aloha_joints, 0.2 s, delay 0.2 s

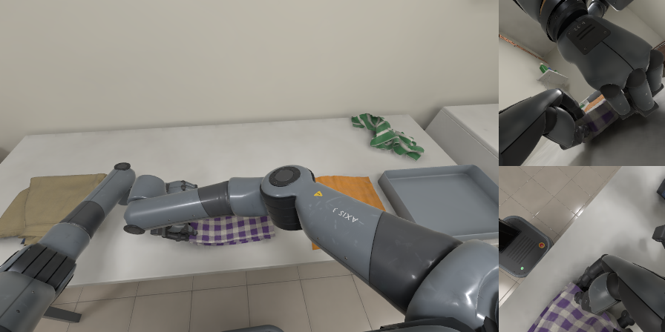R joints 71 -7 -90 59 72 -80 -5, 437 134 839, -2 -72 -69, 2 69 -72, 1, tips 18 42 122, 25 59 125, 6 59 125, -13 53 121. L joints 36 31 -31 46 128 -83 -107, 546 127 839, -2 -68 -73, 3 73 -68, 1, tips 18 -42 122, 25 -59 124, 6 -59 125, -13 -53 121. Torso joints 735. Base. Head -7 49. Camera 128 -8 1488, 66 -8 -75, -12 -99 0
[0.621, 0.540, -0.536, 0.806, 2.236, -1.445, -1.869, 0.01, 0.018, -0.042, 0.122, 0.025, -0.059, 0.124, 0.006, -0.059, 0.125, -0.013, -0.053, 0.121, 1.233, -0.118, -1.570, 1.032, 1.254, -1.396, -0.088, 0.01, 0.018, 0.042, 0.122, 0.025, 0.059, 0.125, 0.006, 0.059, 0.125, -0.013, 0.053, 0.121, 0.735, 0.000, 0.000, 0.000, -0.119, 0.849]

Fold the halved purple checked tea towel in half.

[0.567, 0.719, -0.601, 1.240, 2.170, -1.241, -1.587, 0.00, 0.021, -0.064, 0.112, 0.024, -0.044, 0.118, 0.006, -0.049, 0.121, -0.013, -0.054, 0.121, 1.229, 0.154, -1.466, 1.433, 1.222, -1.350, -0.002, 0.00, 0.021, 0.064, 0.112, 0.024, 0.044, 0.119, 0.006, 0.050, 0.121, -0.013, 0.053, 0.121, 0.736, 0.000, 0.000, 0.000, -0.119, 0.849]
